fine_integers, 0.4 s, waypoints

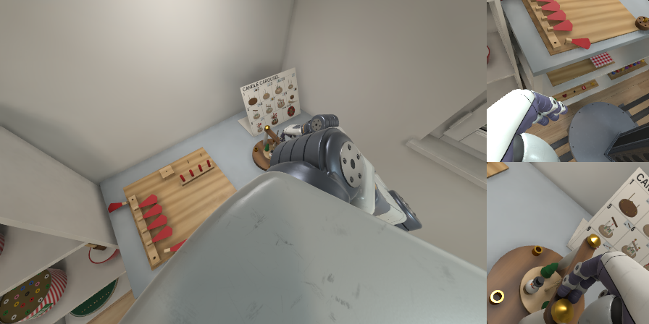R 178 -607 933, -1 0 -100, 94 -35 -1, 33, tips 15 23 124, 24 71 126, 7 71 125, -10 41 66, -21 39 59. L 151 333 1006, -57 -37 -74, -79 49 37, 96, tips 15 12 123, 21 -106 124, 4 -106 125, -13 -107 122, -28 -104 102. Base. Head -58 55. Camera 87 -61 1522, 30 -49 -82, -85 -53 0
17826,-60685,93259,-25699,-17929,198,3349,1529,2261,12432,2423,7100,12589,662,7121,12524,-970,4055,6612,-2095,3897,5932,15074,33261,100636,12982,-20157,-15,9600,1509,1203,12307,2107,-10566,12423,400,-10620,12530,-1251,-10690,12154,-2811,-10441,10219,0,0,0,-10132,9583

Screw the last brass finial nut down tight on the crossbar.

17978,-60843,93360,-15407,-27345,32,3310,1511,2246,12432,2428,7024,12593,658,7038,12525,-973,4057,6557,-2148,3909,5893,15136,33262,100624,12983,-20158,-27,9600,1508,1203,12308,2107,-10566,12423,400,-10620,12530,-1251,-10690,12154,-2811,-10441,10219,-9,-16,-1,-10114,9584
